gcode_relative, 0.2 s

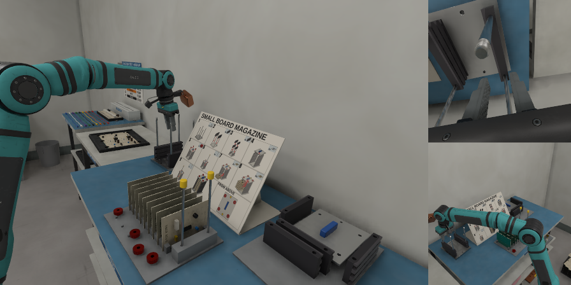R 830 158 156, 17 -2 -98, 11 99 0, 30. Base. Camera 120 -718 463, 72 61 -32, 66 -75 4

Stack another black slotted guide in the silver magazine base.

G91 G1 X-9.8 Y-26.8 Z18.6 A0.1 B0.4 C-0.1 S30.5
